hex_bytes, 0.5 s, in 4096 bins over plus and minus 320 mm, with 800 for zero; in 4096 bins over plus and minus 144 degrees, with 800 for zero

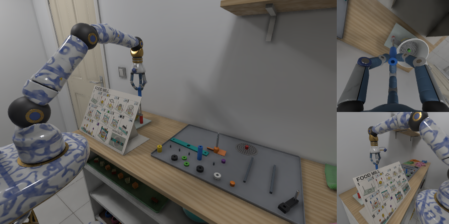R -178 245 989, 0 100 -1, -83 1 56, 16, tips 0 -16 146, 14 8 146, -13 8 146. Base. Camera 504, 0 38 92, 100 0 0

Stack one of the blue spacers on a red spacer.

8047F9855800800800FE7800800800800800800800800800800800800
